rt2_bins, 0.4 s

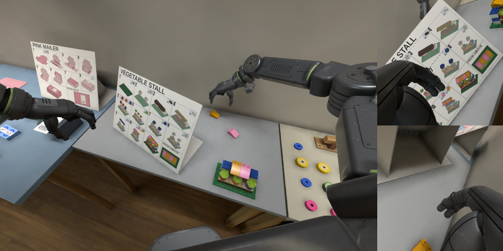R 612 -249 136, -2 0 -100, 44 90 -1, 73, tips 12 -4 104, 20 82 105, 5 82 105, -9 34 55, -18 33 50. L 424 238 269, 0 0 -100, -50 87 0, 54, tips 12 -6 104, 20 -73 105, 6 -73 105, -8 -34 55, -18 -33 50. Base. Head -10 50. Camera 129 -13 587, 63 -11 -77, -17 -98 0

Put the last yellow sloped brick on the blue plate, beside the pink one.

0 146 128 77 128 126 100 26 128 128 128 128 128 128 128 128 128 128 128 128 128 128 128 128 128 128 128 128 128 84 128 128 128 128 128 128 128 128 128 128 128 128 128 128 128 128 128 128 128 128
